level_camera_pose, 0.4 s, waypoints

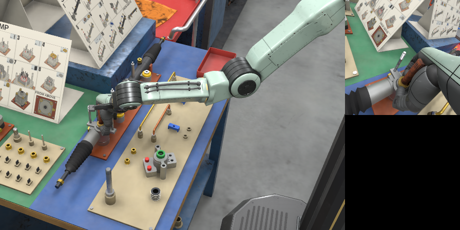R -183 1056 1079, -20 98 -7, -30 1 95, 14, tips 22 32 130, 23 79 131, 8 52 90, -13 49 79. Camera 2034, 3 68 74, 100 -5 0
R454764520480598493470501595014t500500500i500500500m500500500r500500500

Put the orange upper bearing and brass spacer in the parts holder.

R454764520480598493470501595012t501501498i501495498m500500496r500500496
